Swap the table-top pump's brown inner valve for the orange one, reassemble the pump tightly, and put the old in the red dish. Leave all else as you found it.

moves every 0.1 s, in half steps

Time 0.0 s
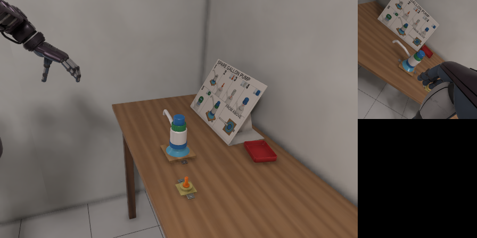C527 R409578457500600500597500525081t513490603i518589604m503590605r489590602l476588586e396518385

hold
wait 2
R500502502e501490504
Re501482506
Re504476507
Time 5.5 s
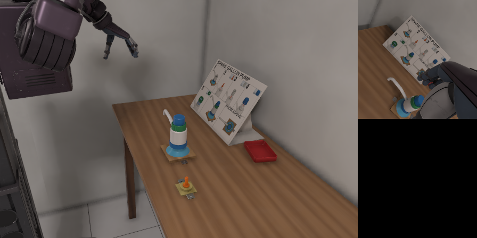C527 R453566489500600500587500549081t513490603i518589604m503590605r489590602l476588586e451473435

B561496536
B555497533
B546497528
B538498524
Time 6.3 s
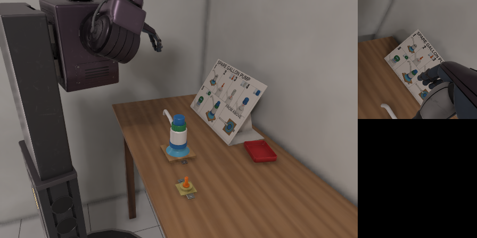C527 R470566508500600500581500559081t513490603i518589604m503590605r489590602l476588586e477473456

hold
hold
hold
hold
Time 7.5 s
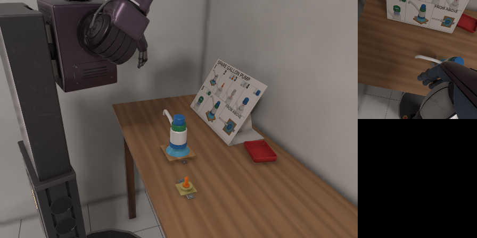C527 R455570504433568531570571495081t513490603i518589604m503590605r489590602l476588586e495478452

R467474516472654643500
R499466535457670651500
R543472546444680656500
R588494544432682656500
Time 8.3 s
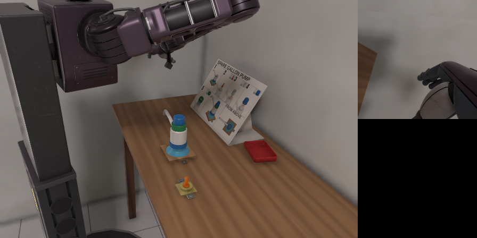C527 R488578510526568568414484549081t513490603i518589604m503590605r489590602l476588586e535515429

R611632410429650608500e532592421
R583628394436634590500e519578428
R556612391446614569500e511562438
R534588402456590551500
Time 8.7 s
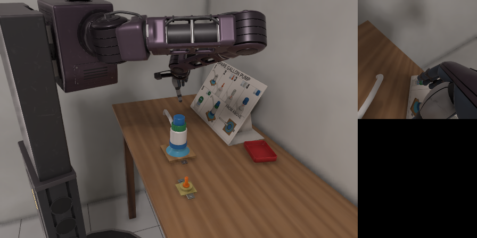C527 R503603488511598514496487599081t513490603i518589604m503590605r489590602l476588586e539531415

R516562425467564534500
R506534454480538519500
R500514482
hold
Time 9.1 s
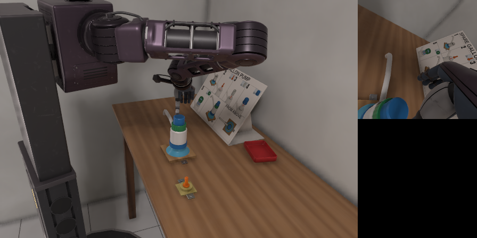C527 R504609479500600500520500598081t513490603i518589604m503590605r489590602l476588586e539536409

hold
hold
R498498500
R498504500t500510501i500490501m500489500r500489500l500492504
R498512498t500512503i500494502m500497501r500494500l500496502
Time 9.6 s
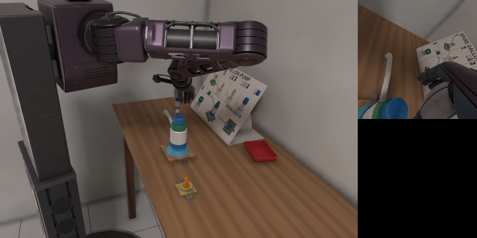C527 R504609479500600500520499598081t513492604i518587605m503587605r489588602l476586587e539536409

R495526497498500500500t500502501i500497501m500497500r500497500l500498501e500534490
R495542495t500503500i500498500m500499500r500497500l500497501e498548490
R495552495t501520500i500488501m500493499
R495554497t500502499i500501499m500497499l500501500
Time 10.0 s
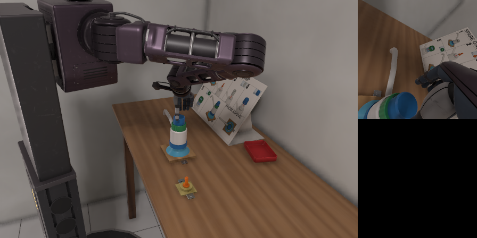C527 R504617478500600500520501598065t513502606i517577607m503582605r490581602l476581589e539544408

R496550499t500498499i500505498m500497500l500499501
R496546501i500509497
R498538500i500506498
R498526500i500504498
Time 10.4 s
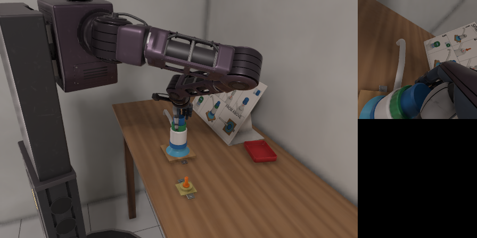C527 R503626478500600500520500598066t513501605i517579607m503579605r490580602l476580590e538551409

R498514500t500499500i500504498
Rt500513501i500502500m500497500
Rt501529498i500493501m500492500
Rt500498500i500503499m500501500
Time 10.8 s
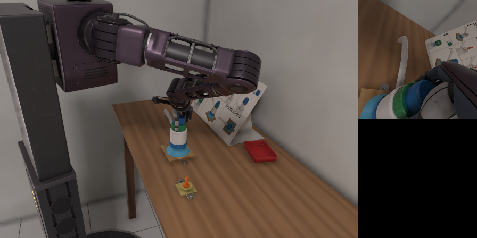C527 R503628478500600500520500598056t513508605i517578607m503576605r490580602l476580590e538553409

Ri500504498m500503500
Rt500490499i500505498m500499500r500496500l501496502
Ri500500499m500495500
Rt500497500i500497500r500495500l500496501
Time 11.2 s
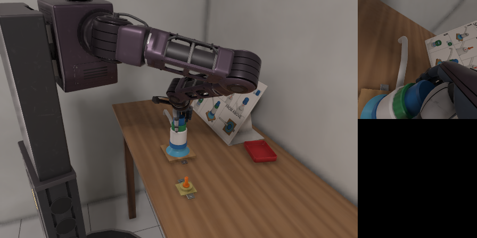C527 R503628478500600500520500598064t512501605i517581606m503575606r490577602l477577591e538553409

Rt500498500i500496500m500495500r500495500l500493501
R498500500t500499500m500495500r500495500
Rt500499500i500497500m500495500r500495500l500495500
Ri500497500m500499500r500495500l500496500
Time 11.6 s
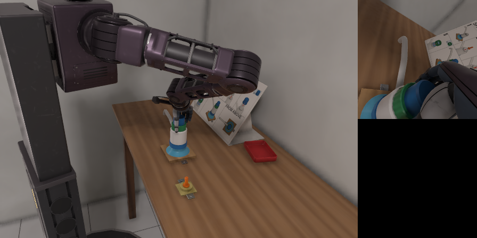C527 R504628478500600500520500598062t512499605i517577606m503570606r490571602l477570592e538553409

Ri500497500r500495500l500496500
Rt500499500i500497500m500501500r500495500l500496500
Ri501497500r500495500l500496500
Ri501497500r500495500l500496500
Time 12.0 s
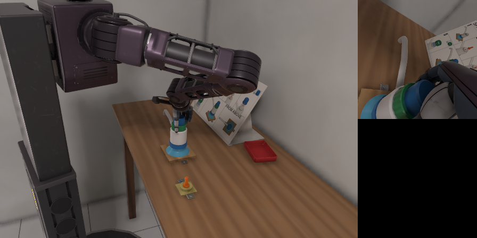C527 R504628478500600500520500598062t512497605i517573606m503571606r490565602l477565592e538553409

Rt500499500i500497500r500495500l500496500
Ri500496500r500495500l500496500
Rr500495500l500495500
Rt501513501i500495499m500496499r500505500l500507500
Rt502533499i499485498m500491498l500508500
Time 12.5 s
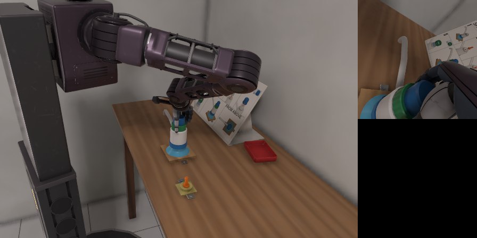C527 R504628478500600500520500598059t512499605i518570606m503570605r489561603l477560592e538553409

Rt503549491i499477495m500487497
Rt503542490i499477495m500488497
Rt503542487i500474494m501485496r500493499l500498500
Rm501484496l500497500e495518485
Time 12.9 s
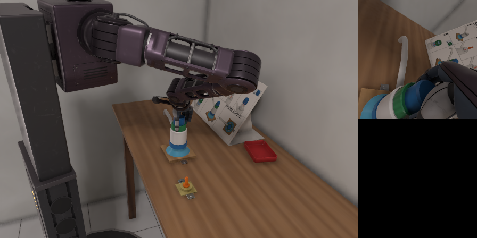C527 R504628478500600500520500598047t513509606i518569605m503568605r490565602l477567592e538553409

Re487538468
Ri498473493r500499500e482550457
Rr500501500e478552458
Re475554460
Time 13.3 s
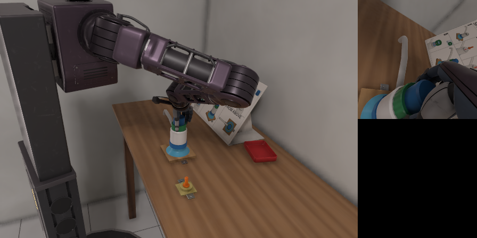C527 R504628478500600500520501598047t513509606i519569605m503568605r489561602l477564592e535561402

Re473552461
Rt504541487r500497499e470552466
Re468552468
R498498500500492500500e474538475
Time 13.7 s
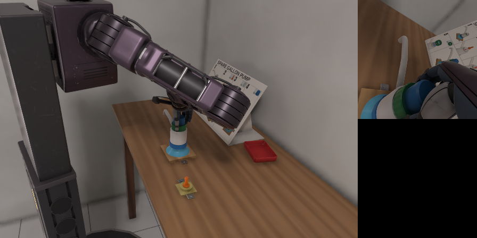C527 R504628478500600500520501598047t513509605i519569605m503568605r489561602l477564592e529571396

R498498500500478500500
R496498501500452500500
R494500499500420500500r501501500
R494500499500400500500t498541487r501503501
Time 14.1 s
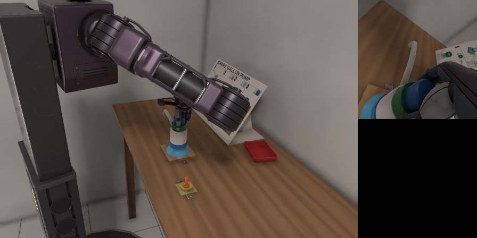C527 R504628478500600499491501600046t518509605i517569605m502567605r489560601l477564592e530568394

R493498497500396500500
R496498499500400500500t497540487r500498500
R500500498500400500500r500494499
R500498500500394500500
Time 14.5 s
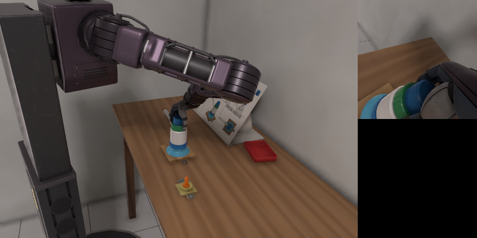C527 R503628478501600500431501572047t513509605i518569605m503568605r490561602l477564592e536557405

R500498498500388500500t501541488r500499500
R500498500500382500500r500502500e498508586
R500498500500376500500e496496601
R498498500500374500500r500498499e493474616
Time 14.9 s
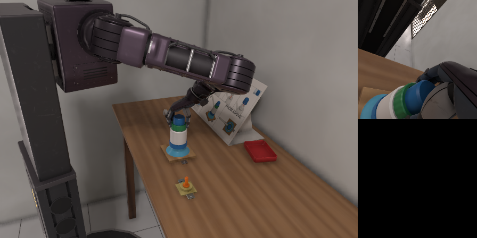C527 R504628477500600501400500503047t512509605i518569605m503568605r489563602l477564592e537557420

R498498502500374500500r501494499e486450630
R498498502500374498500e475430637
R498498502500374498500t503541488i498474494r500498500e462426633
R500498502500374498500r500501500e457446610
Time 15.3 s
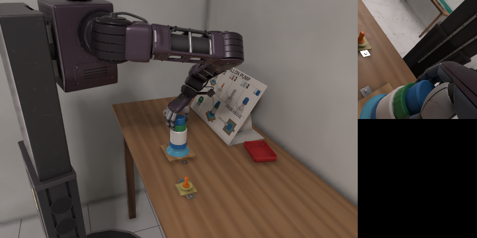C527 R504628477499600501431500428047t512509605i518569605m503568605r490561602l477564592e533546445

R500498502500374498500
R498498502500374498500e454464578
R498498502500374498500r500497499e453456574
R498498502500378498500
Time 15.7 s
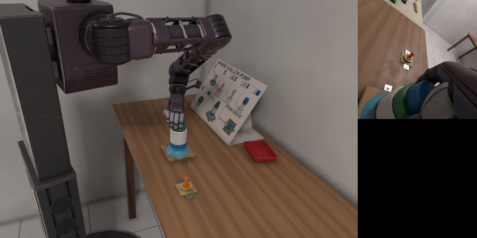C527 R504628477499600500507500400047t512509605i517569605m502568605r489562602l477564592e525539461

R499498504500396498500
R498498502500424500500
R498498502500454500500
hold
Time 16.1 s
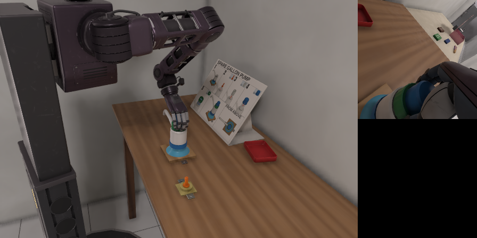C527 R504627478499600499558500418047t512509605i517569605m502568605r489561601l477564592e521535466

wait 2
Rt501522497i500486498m501492498r500499500
R498498502502502500500t501500500i500499500m500499500r500499500
R498498502502504500500t500498500i500502500m500502500r500502500l500502500
R498498502500508500500t500496499i500504500m500504500r500504500l500505500
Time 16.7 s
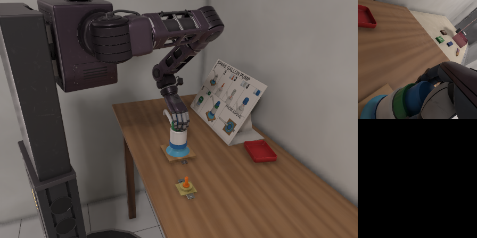C527 R504627478500600500559500419051t512506605i518570605m502569605r489562602l477565592e521535466

R498498502500520500500t501489498i500510500m500510500r500513500l500511499
R498500500500536500500t501489499i500513500m501514500r501517500l500511499e502498498
R498500498500566500500t501494500i500507500m501507500r501513500e507500492
R496500499500594500500t500501500i500499500m501500500l501503499
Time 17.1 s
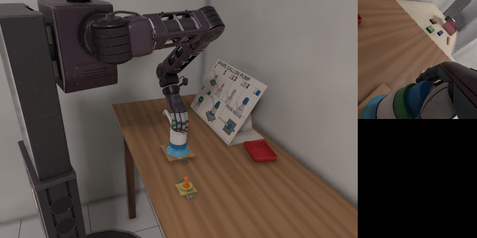C527 R504627478500600500539500408073t513496604i518582605m503582605r490578602l476577591e521535465

R496498499500614500500r500501500l500502499
R498500498500620500500t500503500l500502499
R500500498500622500500
R498500498500622500500e542518429
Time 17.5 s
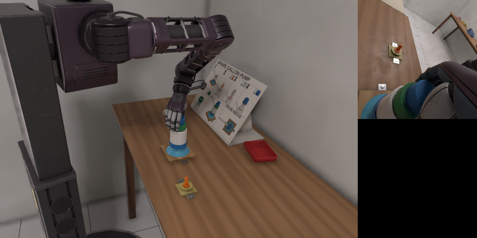C527 R504627478500600500462500408066t513500604i518579605m503579605r490579602l477577591e528540455

R496500499500622500500
R496498499500622500500e542520403
R496500499500624500500
R498500498500624500500
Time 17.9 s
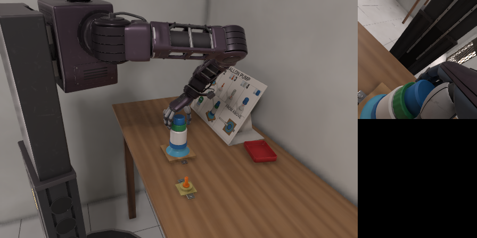C527 R504627478500600500406500466066t513500604i518579605m503579605r490579602l477577591e536544437

R496498499500624500500e523510391
R494498501502620500500
R494498501502606500500e509498418
R496500501502592500500e504496436
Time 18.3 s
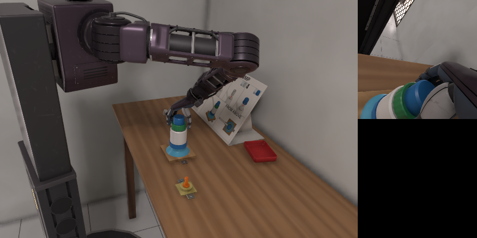C527 R504627478501600500410501543066t513500604i518579605m503579605r490579602l477577591e539544419

R498500500500582500500
R496498501500570500500e502466491
R492498502500558502500e501496475
R490498502500550502500e495546442
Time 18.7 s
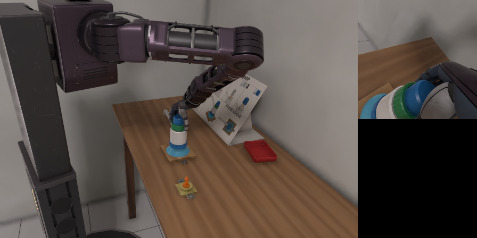C527 R503627478500600500440500580066t513500604i518579605m503579605r490579602l477577591e539541414

R496500501500550500500
R502500500500554498500
R500500502500572498500
R498500502500592500500
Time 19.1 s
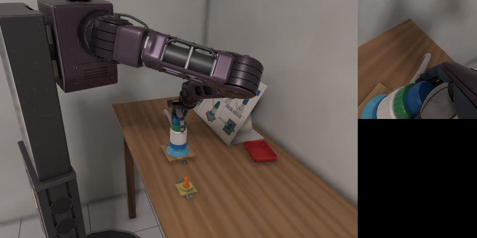C527 R503627478500600499473501596066t513500604i518579605m503579605r490579602l477577591e536556401

R500498502502588500500
R500498502502564500500
R499500504502534498500
hold
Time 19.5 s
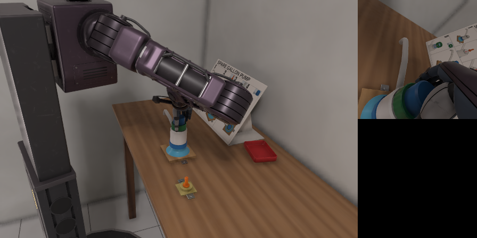C527 R503627478500600500519500598066t513500604i518579605m503579605r490579602l477577591e531568397

R498500502
hold
hold
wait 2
R496500501
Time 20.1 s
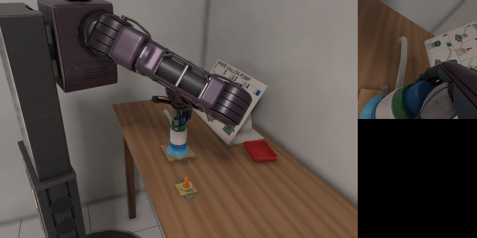C527 R503627478501600500520500598066t513500604i518579605m503579605r490579602l477577591e531568397

R494500501
hold
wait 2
Rt500506500i500495500m500495500r500494500l500495501
Rl500495501
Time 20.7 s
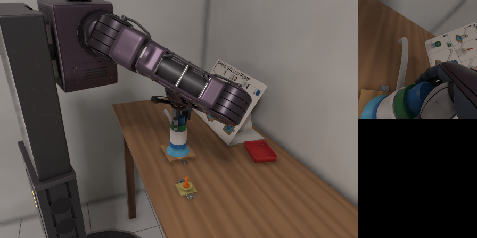C527 R503627478501600500520500598064t513501604i518578605m503578605r490578602l477575592e531568397

Rt500506500m500495500r500494500l500496500
Rt500506500i500495500m500495500r500495500l499500499
Rt500505500i500495500m500495500r500495500l499502499
Rt500501500i500495500m500495500r500495500l499502498
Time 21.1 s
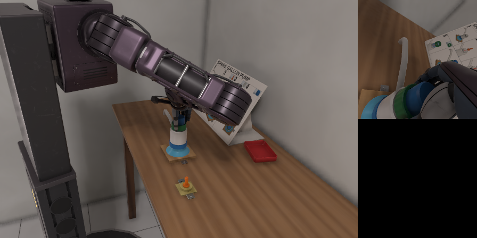C527 R503627478501600500520500598052t513507604i518571605m503571605r490570602l478568593e531568397

Ri500500499m500499500r500496500l499501498
Rt500506500i500498500r500497500l499498498
Rt500513499i500496500m500498499
Rt501516499i500493500m500496499l500499500
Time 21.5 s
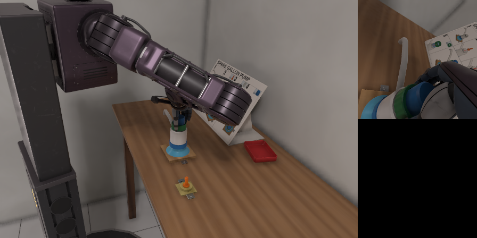C527 R503627478501600500520500598051t513508604i518570605m503571605r490566602l477567591e531568397

R498500502500494500500
R498500502500478500500t501515499i499492500m500494500r500498500l500499500
R498500502498452500500
R496500501498420500500m501495499
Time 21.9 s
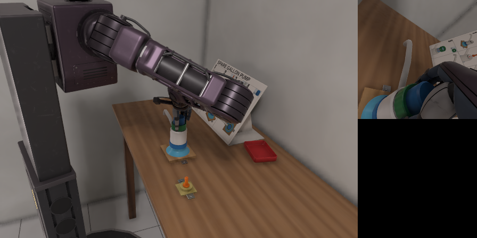C527 R503627478501600500505500600049t513508604i517570605m503570606r490565602l477566591e532565397

R498500500498406502500t500515498
R498500500500414502500e533406558
R497498503500430502500
R498500502500440500500e515430570
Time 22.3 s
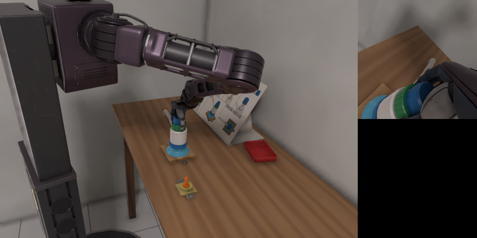C527 R503627477500600500451500587049t513508604i517569606m503570605r489565602l477566591e538549407

R500500502500438498500e506472544
R498500502500428498500t498516499r500498500e498518521
R498500500500416500500
R498500500500406502500
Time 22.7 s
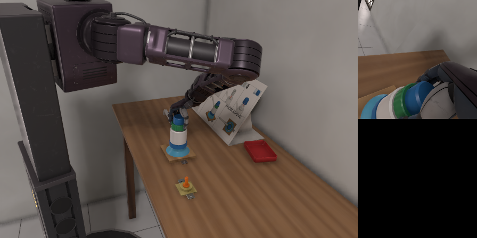C527 R503627477501600500417501556049t515509605i518570606m503570605r489563602l477566591e539548413

R497500503500392502500t496515498
R497500503498380500500e489520588
R497498503498374500500e484500606
R497498503498372500500t495515498i500492499r501500500e479478617
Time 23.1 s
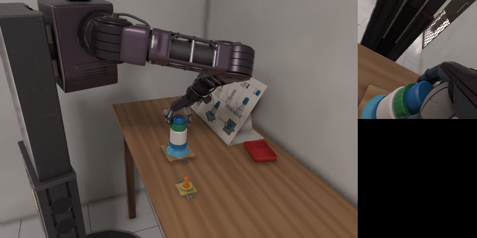C527 R504627477500600501401500485049t515509605i518570606m503571605r489563602l477566591e537551428

R495500503500372500500e471464619
R495498503500372500500e461450621
R494498501500372498500e453446613
R496498501498372498500t495514498r500498500e453458592
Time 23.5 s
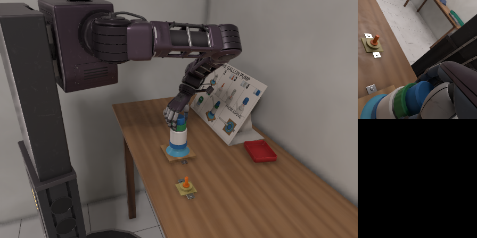C527 R504627477500600501445501416049t514509605i519570605m504571605r490564602l477566591e531542450

R494496501498372498500e455468575
R494496501498374498500
R494494501500378498500e459466554
R494492501500394500500
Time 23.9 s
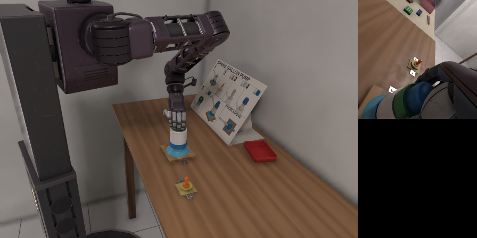C527 R504627478500600501524501403049t512509604i518570605m504571605r490564602l477566591e523537463

R494494499500420500500
R494494499500450498500
R494494499500476498500t499514499m500494500
hold
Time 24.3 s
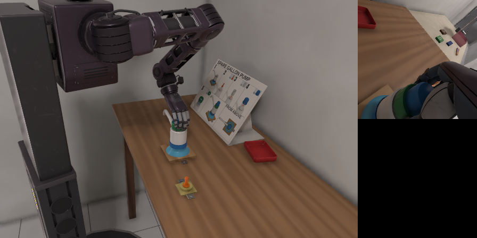C527 R504626478500600500559500419049t512509604i518570605m503571605r490564602l477566591e520534466

hold
R493494497500502500500t499508500i499496500m500497500r500499500
R493494497500504500500t500501500i500499500m500500499r500500499
R495496497500518500500t500498500i500502500m500502500r500502500l500502500
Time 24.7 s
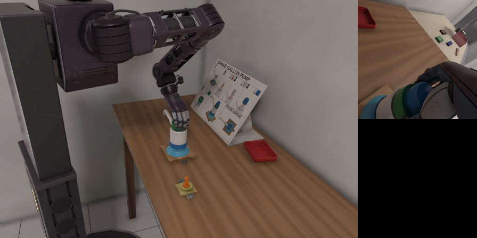C527 R504626478500600500558500419051t512507605i519571605m503571606r490564602l477566591e520534466

R496496499500536500500t499496500i500504500m500504500r500505500l500505500e502500498
R496498499500568500500t500492499i500508500m500508500r500513500l500510500e507500492
R498500500500594500500t500492500i499507500m500506500r500513500l500512498
R498502500500614500500t501496500i499504500
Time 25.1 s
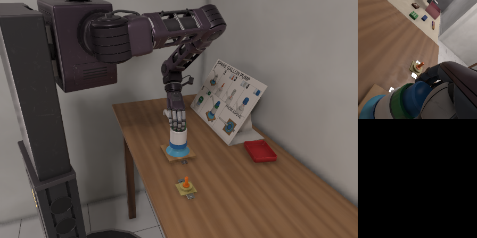C527 R503626478500600500513500401066t512499605i518578605m503578606r490577602l476578591e522534464

R498502498500620500500
R498500498500624500500l500502499
R498500498500624500500t500501500e542518431
R498500498500624500500
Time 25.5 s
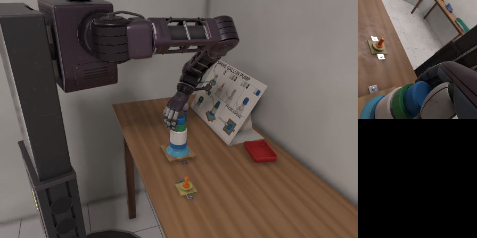C527 R504626478500600500435500424066t513500605i518579605m503578606r490579602l477577591e530540452

R496500499500624500500e544528400
R496502499500622500500
R498502498500622500500e533530380
R498500500502624500500
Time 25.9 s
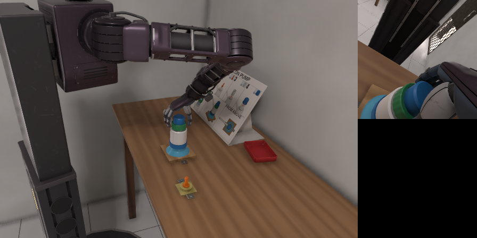C527 R504627477501600499400501496066t513500605i518579605m503578606r490579602l477577591e537544432

R496500501502620500500
R494498501502608500500e509494418
R494500501500594500500e504490444
R497500503500584500500
